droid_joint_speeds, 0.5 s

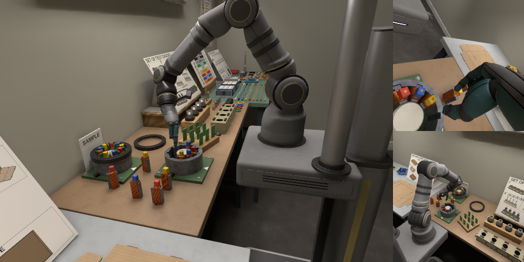R joints -19 24 -18 110 45 72 -137, 382 122 952, -2 3 -100, -43 90 3, 19, tips 13 17 104, 13 61 106, 5 36 57. Torso joints 575. Base. Camera 84 770 1274, 30 -87 -38, -95 -31 -5

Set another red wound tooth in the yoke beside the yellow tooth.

[-0.13, -0.05, 0.02, 0.07, 0.47, -0.71, 0.77, 0.75, 0.000, 0.000, 0.000, 0.000, 0.000, 0.000, 0.000, 0.000, 0.003, 0.000, 0.000, 0.000, 0.000]
